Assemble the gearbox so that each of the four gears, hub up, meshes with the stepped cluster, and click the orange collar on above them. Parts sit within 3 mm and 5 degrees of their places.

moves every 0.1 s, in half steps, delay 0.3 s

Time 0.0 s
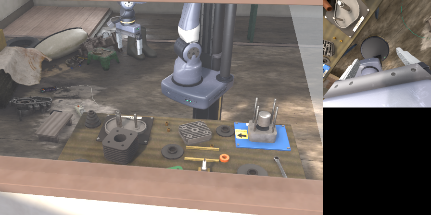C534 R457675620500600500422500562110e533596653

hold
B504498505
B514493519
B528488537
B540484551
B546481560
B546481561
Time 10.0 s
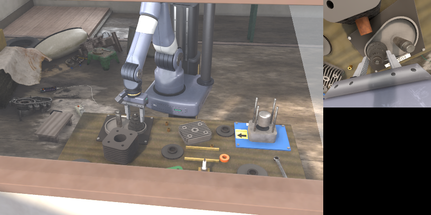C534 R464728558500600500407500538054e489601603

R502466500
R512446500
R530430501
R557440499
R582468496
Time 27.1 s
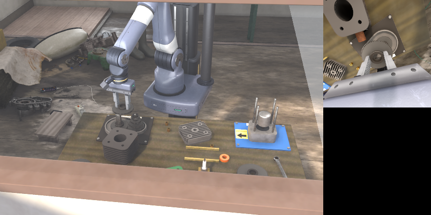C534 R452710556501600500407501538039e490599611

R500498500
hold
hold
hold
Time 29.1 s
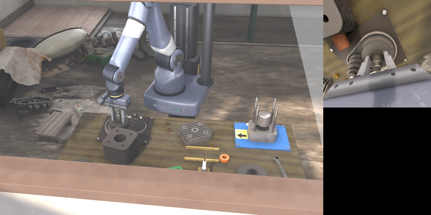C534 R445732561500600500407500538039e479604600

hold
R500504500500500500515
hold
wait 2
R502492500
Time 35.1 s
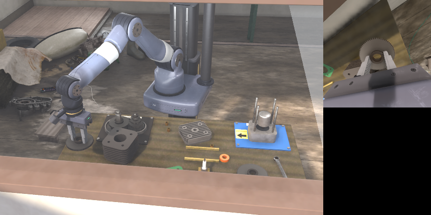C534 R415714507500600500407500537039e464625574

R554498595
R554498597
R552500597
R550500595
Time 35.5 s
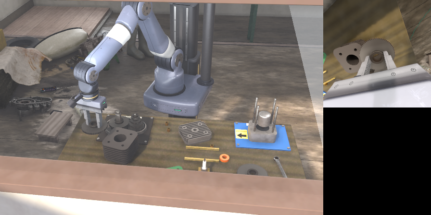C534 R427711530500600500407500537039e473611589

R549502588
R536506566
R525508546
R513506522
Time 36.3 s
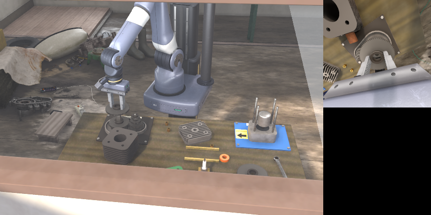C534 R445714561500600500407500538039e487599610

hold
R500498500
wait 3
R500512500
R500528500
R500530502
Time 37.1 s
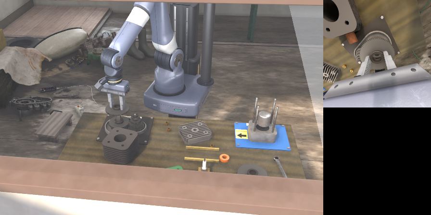C534 R445714561500600500407500538039e487599610

R502526502
R502532502
R500538500
R500534500
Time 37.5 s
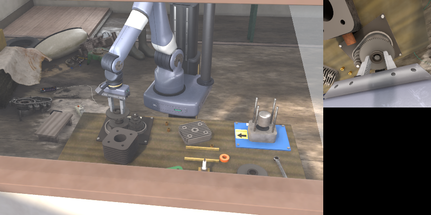C534 R445719561500600500407500538039e485600607

R500524500
R500510500
hold
hold
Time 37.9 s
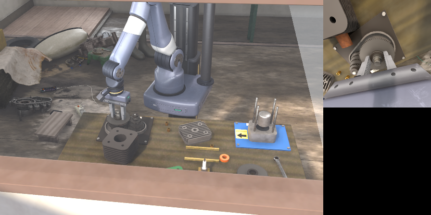C534 R445727561500600500407500538039e481603602

R500504500500500500515
hold
hold
hold
R502490500
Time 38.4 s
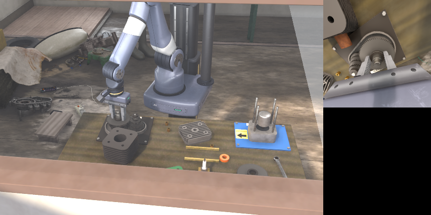C534 R445728561500600500407500538042e480603601

R502466500
R507436497
R517414493
R540416480
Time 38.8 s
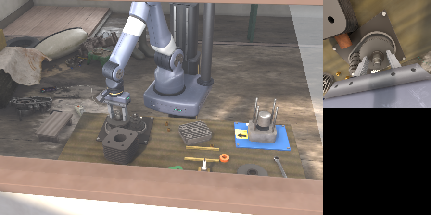C534 R445727561500600500407500538054e480603602

R566434466
R584464454500500500500
R591492449
R595508446
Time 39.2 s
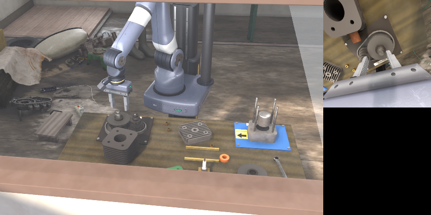C534 R449711558500600500407500538054e490599611

R596514444
R595516446
R595516446
R595514446
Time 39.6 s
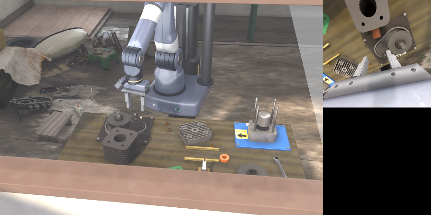C534 R469707547499600500407499538054e496598611

R595514446
R596516444
R593516446
R595514446
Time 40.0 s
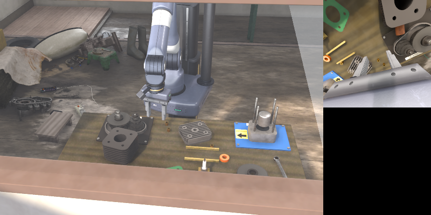C534 R487710537499600500407499538054e499600602

R595514446
R593514446
R593514446
R593514446
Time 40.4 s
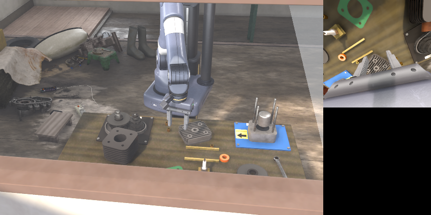C534 R511713523499600500407499538054e506604591

R593512448
R595512448
R593512448
R593512446
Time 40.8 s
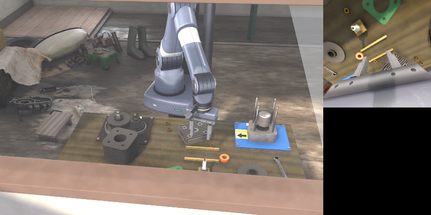C534 R532716510499600500407499538054e515611580

R593512446
R593518448
R593528450
R580538456
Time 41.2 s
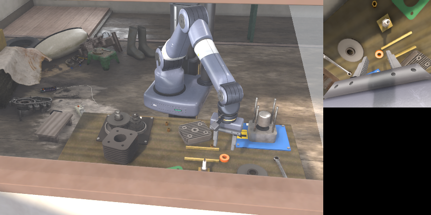C534 R551719500500600501407499538054e526622569

R555550468
R531546483
R511526494
R500506500
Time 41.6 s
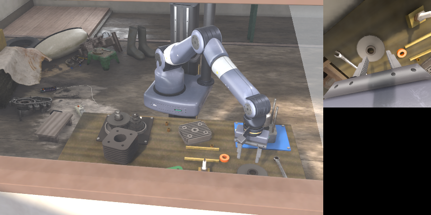C534 R573726487500600501407499537054e538639559

R498500502
R498500502
hold
hold
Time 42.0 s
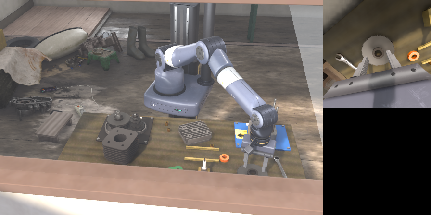C534 R577733485500600500407500537054e541646557

hold
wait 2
R497496504
hold
hold
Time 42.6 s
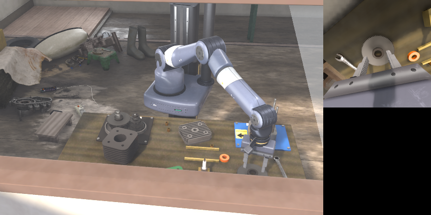C534 R577733485500600500407500537054e540646556

hold
R497512506
R497526508
R497534508
R499532504
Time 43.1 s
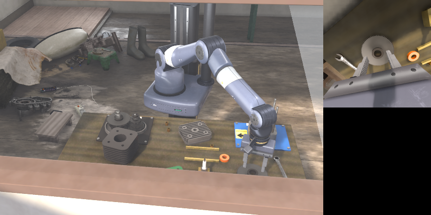C534 R577733485500600500407500537054e540645557

R500522502
R500510502
hold
R498500502
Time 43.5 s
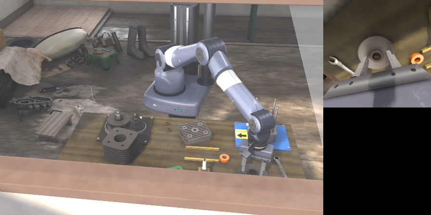C534 R576740486500600500407500537054e541647556

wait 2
R498498502500500500460
R498498502500500500460
R500498502500500500460
R500498502500500500460
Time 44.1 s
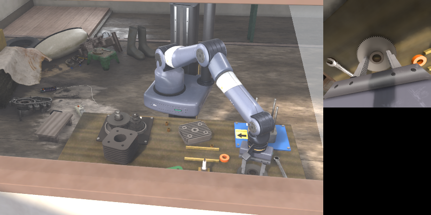C534 R576741486500600500407500537054e541648555

R500498502500500500461
hold
R500494502
R497474504
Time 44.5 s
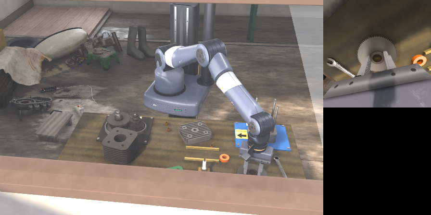C534 R576741486500600500407500537039e541648555

R495446503
R487414508498500500500
R473396518
R448406533
R427430543
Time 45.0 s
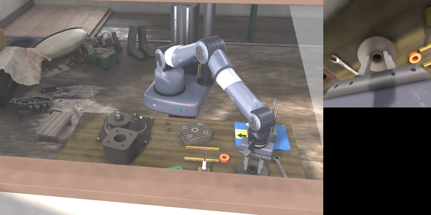C534 R576736486500600501407500537038e540646557

R411456551
R404474556
R402486560
R404490558
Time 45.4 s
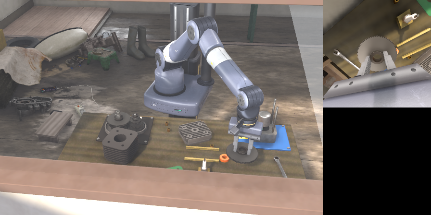C534 R563717493500600499407500537038e533629565

R404490556
R404490556
R402488558
R404490558
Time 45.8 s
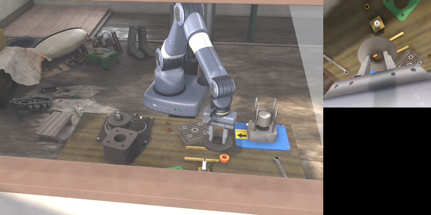C534 R542715505500600500407500537038e521615575

R404490556
R404490556
R402488558
R402490558
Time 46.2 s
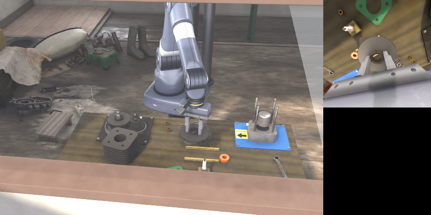C534 R521714518500600500407500537038e511607586

R402490556
R402490556
R404490556
R404490556
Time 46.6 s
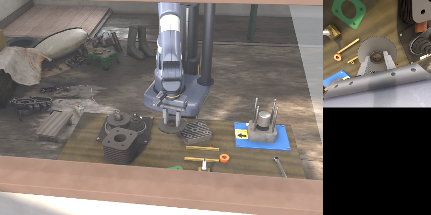C534 R500712530500600499407501537038e503602596

R403490554
R403490554
R402490556
R402490556
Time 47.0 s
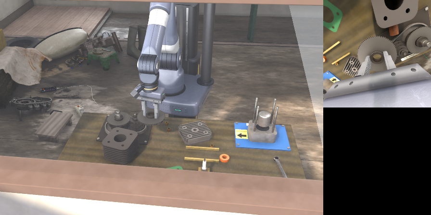C534 R479711542500600499407501537038e497599606

R403496554
R410504549
R432514536
R458518522
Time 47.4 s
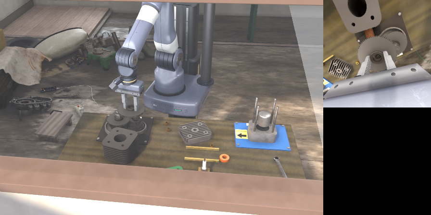C534 R461710553500600499407501537038e493598611

R480512509
hold
hold
hold
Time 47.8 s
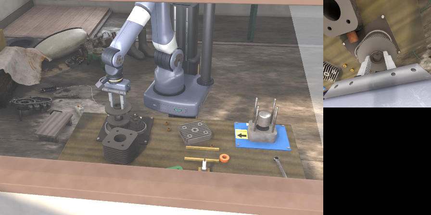C534 R445713561500600499407500538038e488599611

R500496502
R500500502
R500514498
R501528496
R500530498
R500526500
